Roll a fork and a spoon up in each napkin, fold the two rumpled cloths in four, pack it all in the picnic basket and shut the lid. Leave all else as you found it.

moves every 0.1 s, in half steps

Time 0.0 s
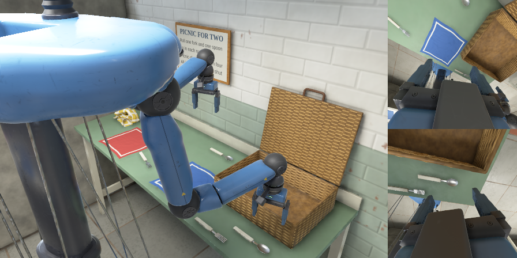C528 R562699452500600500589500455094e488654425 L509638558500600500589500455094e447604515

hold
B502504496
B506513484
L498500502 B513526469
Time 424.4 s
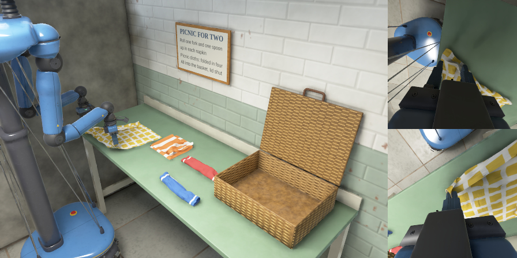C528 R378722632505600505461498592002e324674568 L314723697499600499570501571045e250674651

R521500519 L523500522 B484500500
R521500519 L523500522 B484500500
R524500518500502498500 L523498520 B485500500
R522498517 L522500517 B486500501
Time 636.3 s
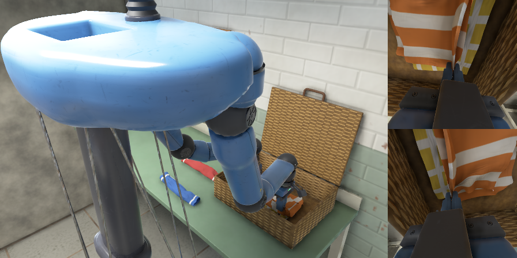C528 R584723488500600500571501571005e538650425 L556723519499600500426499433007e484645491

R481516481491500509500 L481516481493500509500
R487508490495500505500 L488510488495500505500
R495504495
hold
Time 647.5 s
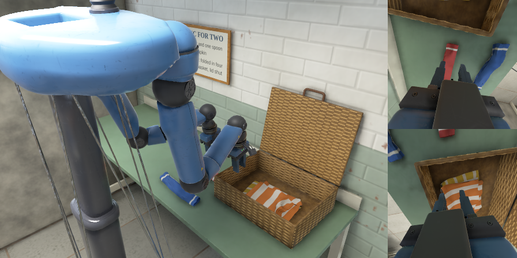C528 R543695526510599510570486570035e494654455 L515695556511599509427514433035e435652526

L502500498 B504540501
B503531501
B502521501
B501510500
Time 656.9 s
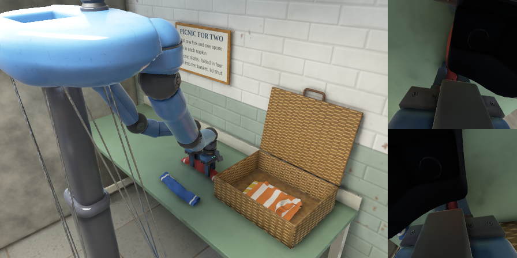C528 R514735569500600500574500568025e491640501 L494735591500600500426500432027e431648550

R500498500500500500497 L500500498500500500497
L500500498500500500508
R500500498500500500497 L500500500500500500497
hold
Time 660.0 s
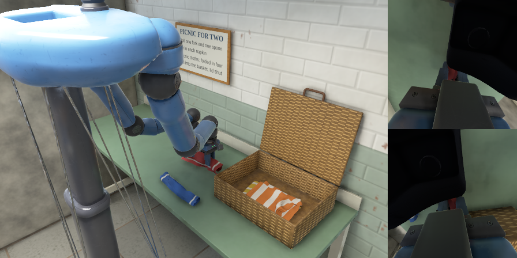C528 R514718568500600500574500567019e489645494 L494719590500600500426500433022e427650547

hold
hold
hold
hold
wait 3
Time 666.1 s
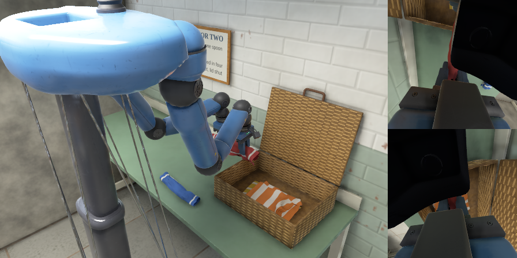C528 R553686543511599510573486567019e508649470 L533686565510599509427514433022e454646531

B501496500
B501495500
B500494500
B500493500
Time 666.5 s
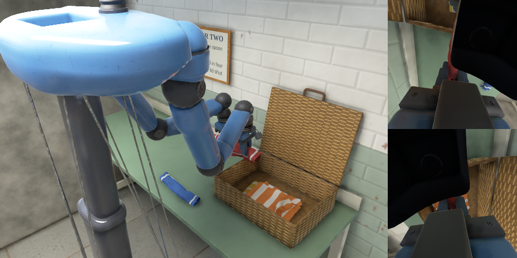C528 R555686541511599510573486567019e510649469 L535686564510599509427514433022e456646530

B501492499
B501492499
B501491500
B501490500
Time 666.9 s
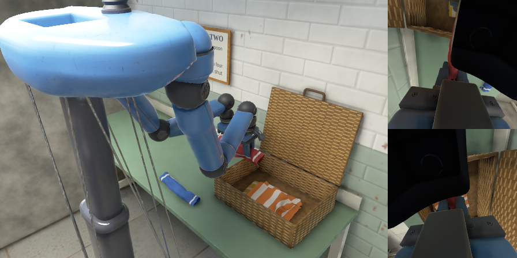C528 R557686539511599510573486567019e513649466 L537686561510599509427514433022e459646527

B501490500
B501490500
B501490500
B501490500
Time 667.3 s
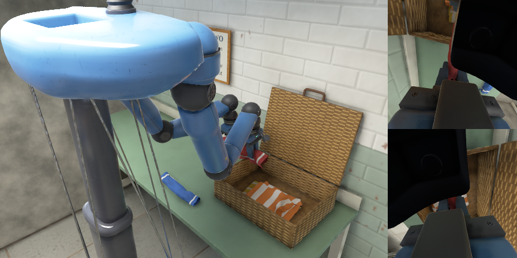C528 R561686536511599510573486567019e516649463 L541686558510599509427514433022e462646524

B501490500
B500491499
B500492499
B501493500
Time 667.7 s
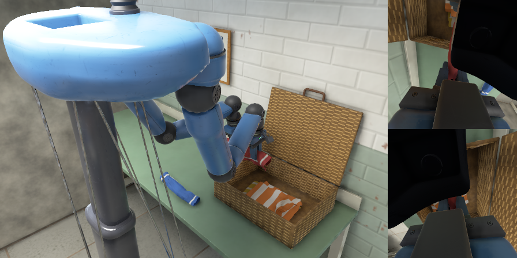C528 R564686533511599510573486566019e519649460 L544686555510599509427514433022e466646521

B501493500
B501494500
B500495500
B500497500
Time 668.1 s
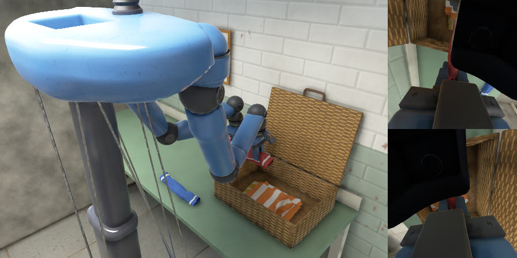C528 R566686531511599510573486566019e521649459 L546686553510599509427514433022e468646520

B500498500
hold
hold
hold
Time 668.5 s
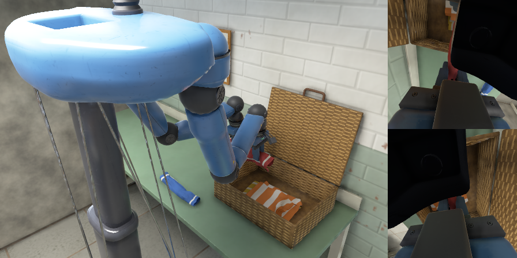C528 R566686531511599510573486567019e522649458 L546686553510599509427514433022e468646519

L500500500500500500500
hold
hold
hold
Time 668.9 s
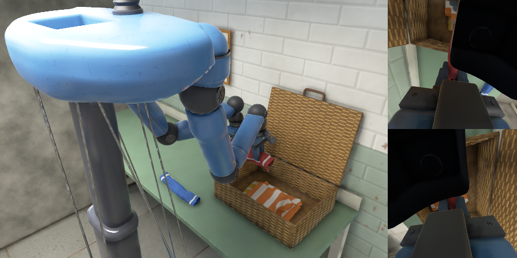C528 R566686531511599510573486566019e522649458 L546686553510599509427514434022e468646519

hold
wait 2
R507500497 L507500497
R518500490 L518500490
R531500482 L531500482
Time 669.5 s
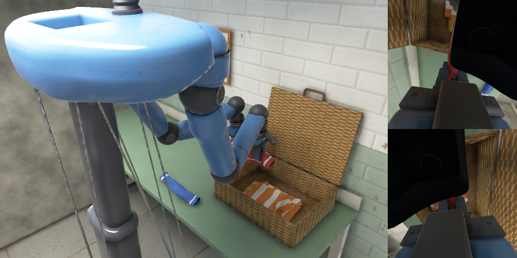C528 R568686530511599510573486566019e522648458 L548686552510599509427514433022e469645519

R544500474502500498500 L544500474502500498500
R557502468 L557500468
R566502465 L564500465
R568502463500500498500 L566500463500498498500
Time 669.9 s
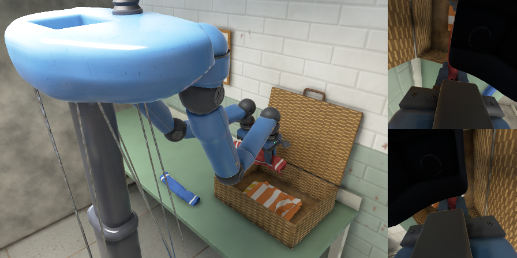C528 R580687524511599511573485566019e526648456 L560687546511599510427515434022e478640518

R568502463501500496500 L566502463503498496500
R563508467 L563506467
R561514471503500496500 L561512471500500498500
R552520477 L554518478
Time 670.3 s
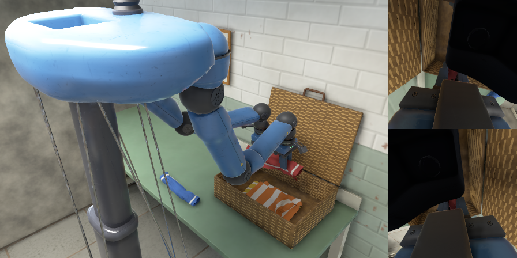C528 R595689516512599512573483566019e532647454 L574689538512599512427517433022e489632516

R541522486 L542522486500500498500
R527520492 L527520494
R515516496 L515514496
R504508499 L504506499
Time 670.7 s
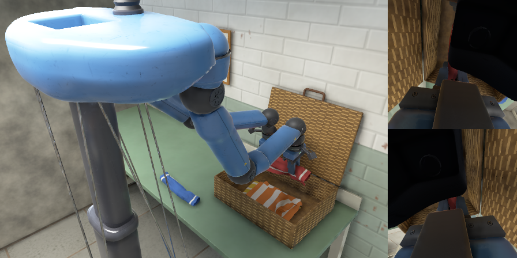C528 R601693514512598512573483566019e535646454 L581693536512599512427517433022e496625516

R500500500
hold
hold
hold
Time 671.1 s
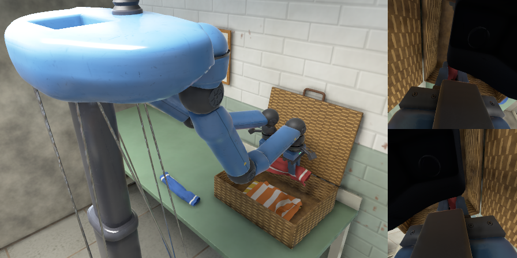C528 R602693514513598512573482566019e535646454 L581693536513598512427517433022e496625516

R500502500 L500502500
R500512500e500512500 L500512500e498514500
R500528500e500530500 L498528500e498532500
R498542500e500540500 L498542500e500542500
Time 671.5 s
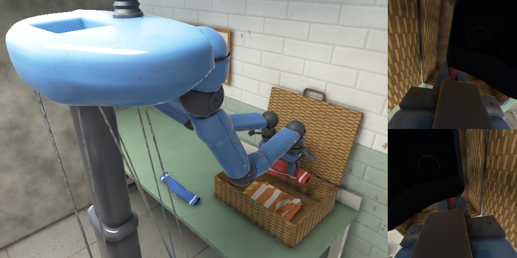C528 R602697514513598512573483566019e535649454 L581697536513598512427517433022e496628516

R500550500e498542500 L500550500e502540500
R500548500e500542500 L500546500e502540500
R500542500e500540500 L500542500e500540500
R500538500e500540500 L500538500e500540500
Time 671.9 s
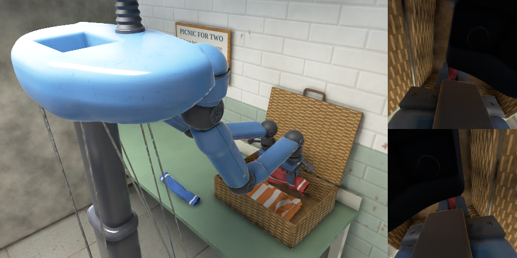C528 R602708514513598512573483566019e535658454 L581708536513599512427517433022e496637516

R498538500e500540500 L500538500e500540500
R498532500e500540500 L500532500e498542500
R500520500e502534500 L500520500e496538499
hold
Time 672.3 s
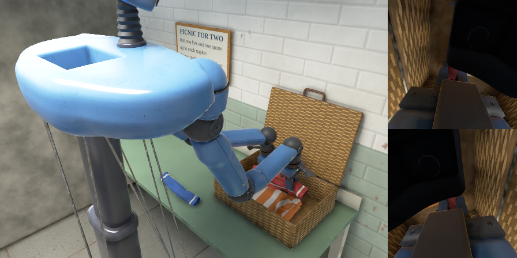C528 R602715514513598512573483566019e535667454 L581715536513598512427517434022e496646516

hold
hold
R498500498
hold
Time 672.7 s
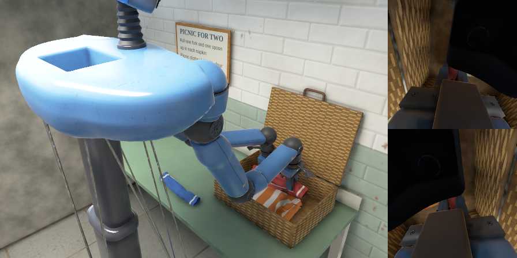C528 R602715514513598512573482566019e535667454 L581715536513598512427517433022e496646516

hold
hold
R498504500 L498502500
R496508497498500502500 L496506497498500502500
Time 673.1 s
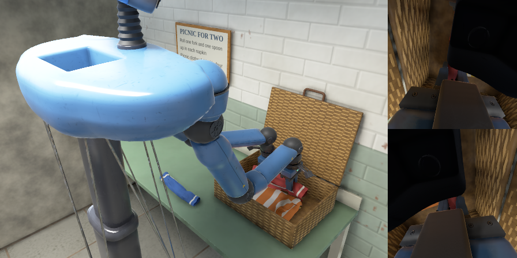C528 R602715514513599512573483566019e535667454 L581715536512599512427517433022e496647516

R495514495497500504500 L495514495495500503500
R495520495495500503500 L495518495495500503500
R493526493495498505500 L493524493495500505500
R491528491495498505500 L491528491495500505500
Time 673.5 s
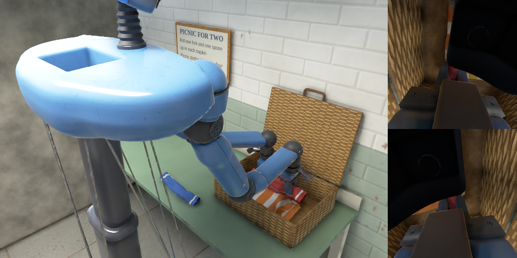C528 R600720513509599508573488567019e535667455 L580720535509599508427512433022e498644516

R490528488495500505500 L490528488493500507500
R488526486493500505500 L488526488493500507500
R488522488495500505500 L488522488495500505500
R488520488495500505500 L488518488495500505500
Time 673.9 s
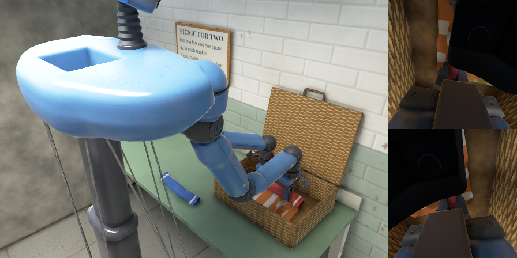C528 R598725510505600504574494567019e535667455 L578725533505600504426506433022e501641517

R491512491 L489512490
R495506495498500502500 L495506495498500502500
R496504497 L496504497
hold
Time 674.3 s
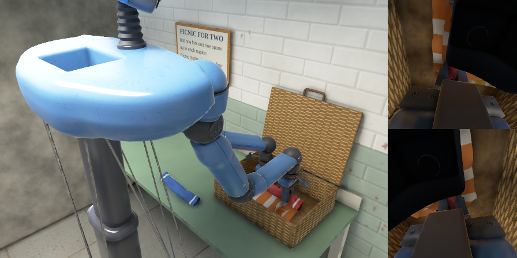C528 R597728509503600502574496567019e535667455 L576728531503600502426504433022e502639517

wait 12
L500498500500500500495
hold
hold
hold
R500500500500500500516 L500498500500500500513
L500500500
hold
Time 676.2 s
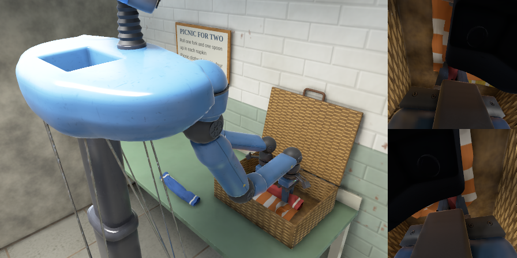C528 R597728509502600502574497567019e535667455 L576728531503600502426503433023e502638517

hold
hold
hold
R498498500500500500518 L498500500500500500518
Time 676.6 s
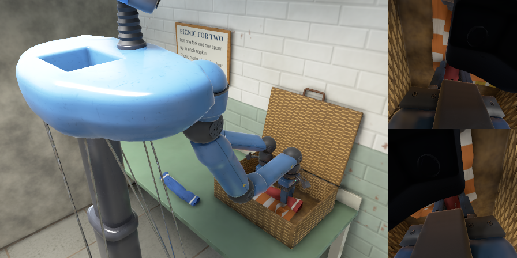C528 R597728509503600502574497567035e535667455 L576728531503600502426503433035e502639517

hold
R500500500500500500521 L500498500500500500521
hold
hold
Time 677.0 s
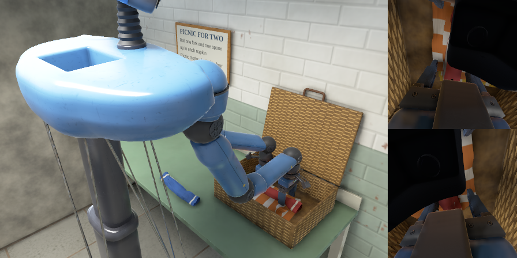C528 R597728509503600502574497567070e535667455 L576727531503600502426503433070e502639517

hold
R500496500
R500488500e500490500 L500490500e500488500
R498474500e500474500 L500474500e500472500
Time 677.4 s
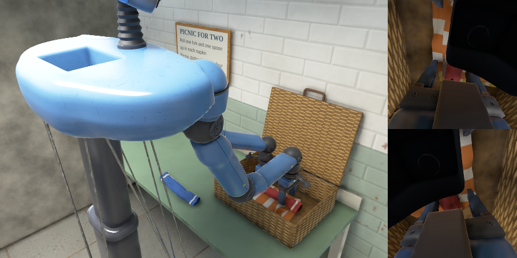C528 R597727509503600502574497567070e535666455 L576727531503600502426503433070e502638517

R498460500e500462500 L498458500e496466499
R498450498e500458500 L498448498e492470499
R500448498e500460500 L498450498e492470499
R500458500e500460500 L498458500e498464500
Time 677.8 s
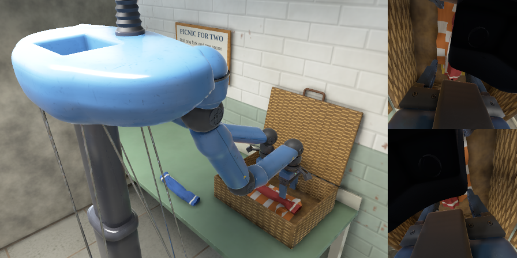C528 R597716509503600502574497567070e535657454 L576716531503600502426503433070e501631517

R500462500e500460500 L500460500e500460500
R500460500e500460500 L500460500e500460500
R500462500e500460500 L500464500e502456500
R498474500e500460500 L500474500e512444502
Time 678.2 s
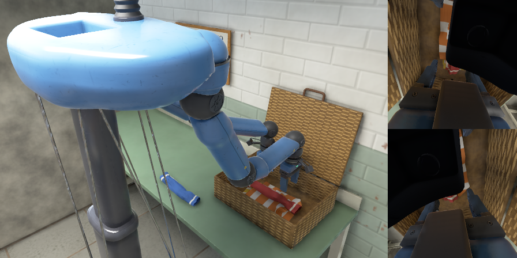C528 R597708509503600502574497567070e535648454 L576708531503600502426503433070e501622517

hold
R500498500
hold
hold
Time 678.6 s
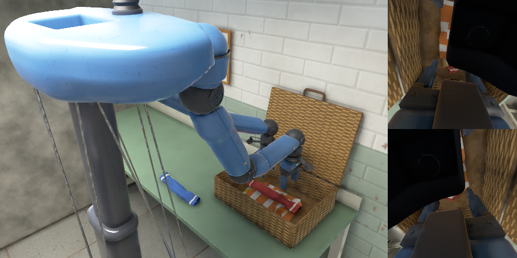C528 R597706509503600502574497567070e535646454 L576706531503600502426503433070e502617517

L500498500
R498498500500500500503 L498496500500500500503
R490492501502500498500 L492492501500500498500
R482482501503500496508 L484484502503500496508
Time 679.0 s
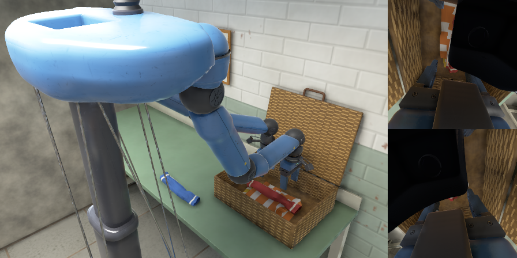C528 R596706509503600502574496567070e534646454 L576706531503600502426504433070e500621517

R473474502503500496500 L471474504505500497500
R465466505505500497505 L463466505505500497513
R452464507505500495500 L450464507505500495500
R438464509505502495500 L438464509505500495500
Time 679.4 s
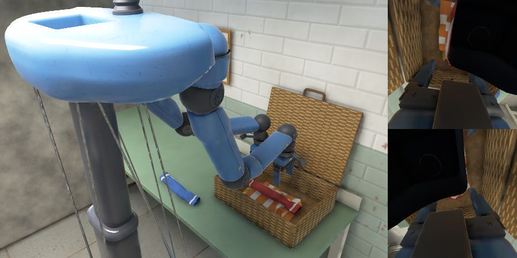C528 R588699510507600506574491567083e528650451 L568699532507600506426509433083e486635514

R426470511505502495500 L425470513505502495500
R417480514503502496500 L419482516
R413490514502504498500 L415492516502502500500
R415496516 L415496518502504500500
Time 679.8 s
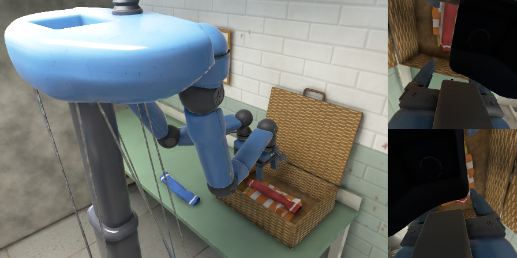C528 R573694513510599508574487565083e518653445 L553694535510599508426513434083e468647513

R415498516500502502500 L414498520500504500500
R413498516500504502500 L416498518500504500500
R413498516500504500500 L416500518
R413498514 L415500518502502500500
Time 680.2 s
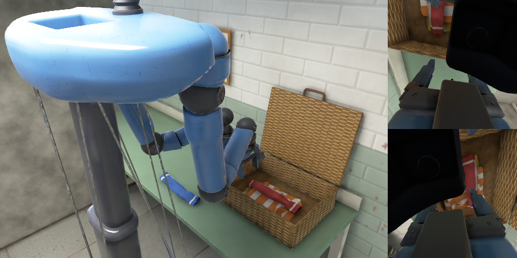C528 R551694516511599508576487563083e511655442 L532694539511599508424513437083e451653511

R417498512502502500500 L419498514500504500500
R428498512502504500500 L431498514500504500500
R446500510 L448498511
R467500507 L467500507
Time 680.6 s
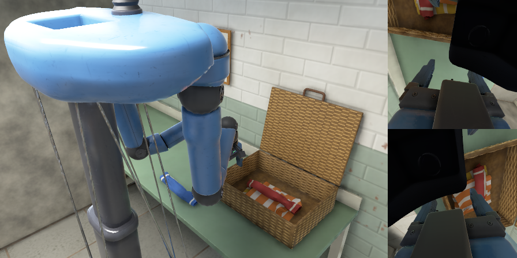C528 R536693519511599509578486561083e507655439 L518693542511599508422514438083e439656508

R483500504 L483500504
hold
L500500500
hold
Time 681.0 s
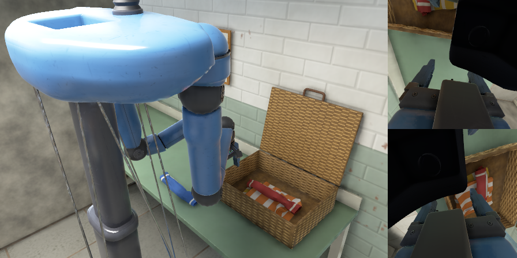C528 R533694519511599509578486561083e506655439 L514693543511599508422514438083e437656507

R500498500
B498502500
B493509500
B487519500
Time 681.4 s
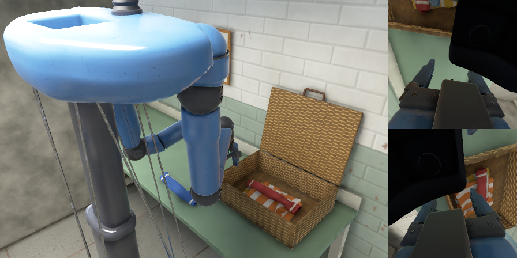C528 R532694519510599509578486561083e505655439 L513693543511599508422514438083e435656508

B481527501
B477531501
B475533501
B476532501
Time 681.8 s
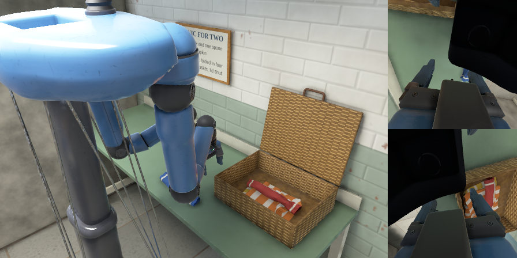C528 R512693523511599509577486562083e489655442 L493693547511599508423514438083e419656511

B479528501
B485521500
B491513500
hold
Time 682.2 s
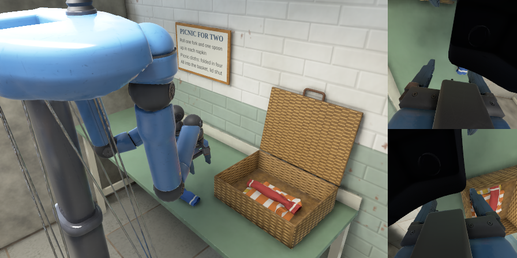C528 R501693525511599509577486562083e476655445 L483693548511599508423514438083e406656513

hold
hold
hold
hold
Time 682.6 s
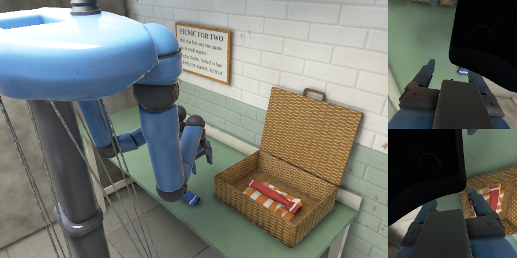C528 R503694525510599509577486562083e477655445 L485693548511599508423514438083e407656513

hold
hold
hold
hold
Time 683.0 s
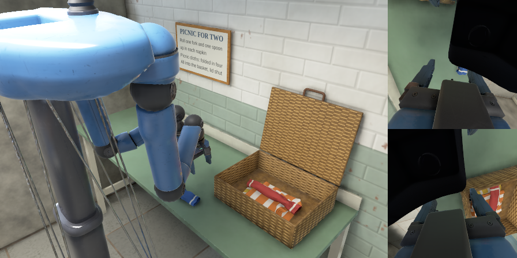C528 R502693525511599509577486562083e476655445 L483693548511599508423514438083e407656513

hold
hold
hold
hold
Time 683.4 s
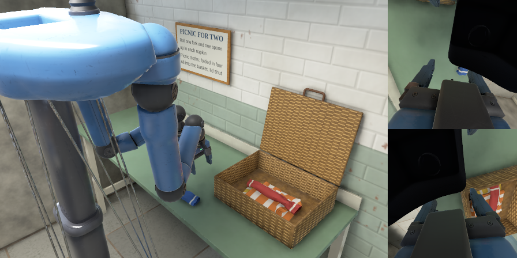C528 R503693525511599509577486562083e477655445 L484693548511599508423514438083e407656513

hold
hold
R494508499500500502500 L494508501500500502500
R484516500497502504500 L486516500497502504500
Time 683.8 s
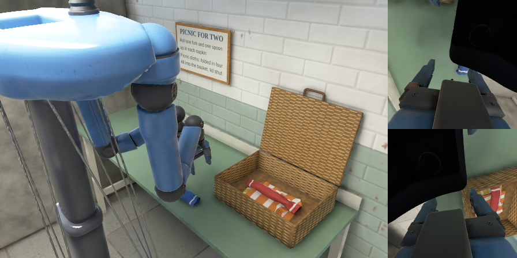C528 R502694525510599509577487562083e476656445 L483694548510599508423513438083e406656513

R468528499495504505500 L471530502495504505500
R455542502495504507500 L459542504495504507500
R445554502493504509500 L449554503495504509500
R441562501493504509500 L445562504493506509500
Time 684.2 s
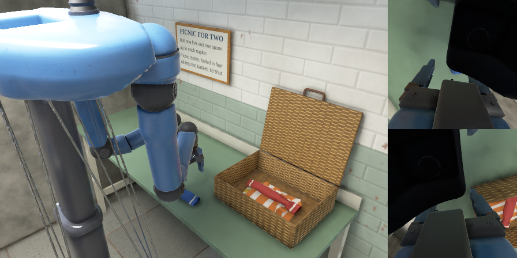C528 R491705525504600503580495559083e475656445 L473705549504600503420505440083e402656511

R449568501495504509500 L453570503493504509500
R462572498495504507500 L463572503495504507500
R476572498 L476572500
R486568500500500502500 L486568500
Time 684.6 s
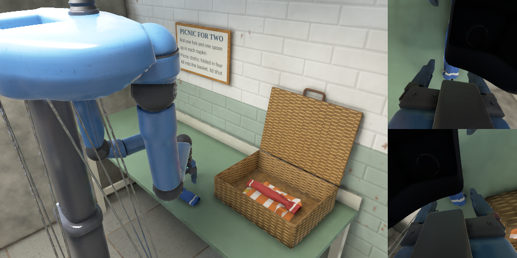C528 R484721525501600500582500558083e475655446 L466721549500600500418500442083e398657509

R492560501 L494560501
R496550499 L498550500
R498540500 L500542500
R500532500 L500532500
